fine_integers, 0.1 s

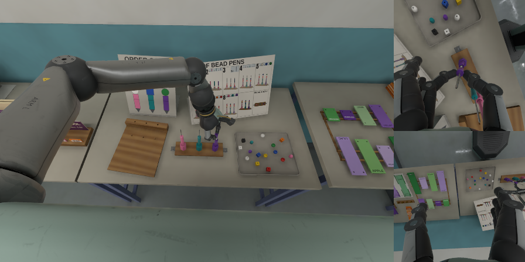R 392 -502 536, 0 0 -100, 0 100 0, 126, tips 0 -75 145, 23 74 147, 0 74 147, -23 74 147. L 486 -64 147, -4 -28 -96, -87 48 -11, 8, tips 0 15 144, 23 -78 145, 0 -11 146, -23 -77 145. Base. Head 2 59. Camera 123 0 763, 52 2 -86, 4 -100 0
39224,-50214,53570,-9,-31397,-36,12610,0,-7531,14509,2303,7363,14674,0,7363,14674,-2303,7363,14674,48575,-6351,14745,14893,-25458,3346,829,0,1510,14425,2303,-7753,14506,0,-1090,14640,-2303,-7706,14496,0,0,0,351,10233

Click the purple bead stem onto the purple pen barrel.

39221,-50192,53577,-8,-31406,-28,12610,0,-7528,14510,2303,7360,14675,0,7360,14675,-2303,7360,14675,48489,-6646,14358,14845,-25300,3304,0,0,452,13993,2303,-7680,14489,0,555,13902,-2303,-7674,14533,-17,-7,-3,344,10229
